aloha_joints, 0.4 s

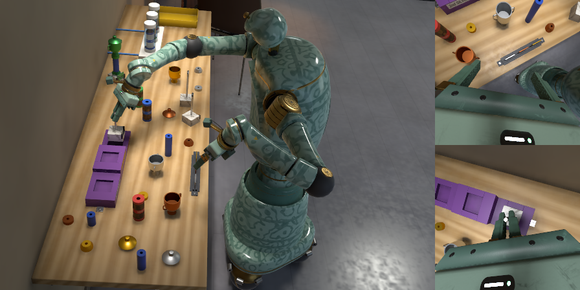R joints 105 -5 -90 49 -125 77 9, 696 76 137, 44 22 -87, 45 -89 -1, 7. L joints 127 108 -93 140 134 -94 -162, 355 348 184, 36 -34 -87, -69 -72 0, 110. Torso joints 223. Base. Camera 497 1582 1259, -10 -77 -63, -99 6 9
[2.210, 1.892, -1.618, 2.450, 2.338, -1.642, -2.820, 1.00, 1.836, -0.084, -1.564, 0.858, -2.176, 1.342, 0.155, 0.07, 0.223, 0.000, 0.000, 0.000]

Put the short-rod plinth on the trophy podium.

[2.210, 1.889, -1.617, 2.452, 2.337, -1.642, -2.815, 1.00, 1.811, -0.014, -1.556, 0.978, -2.222, 1.275, 0.252, 0.00, 0.223, 0.000, 0.000, 0.000]
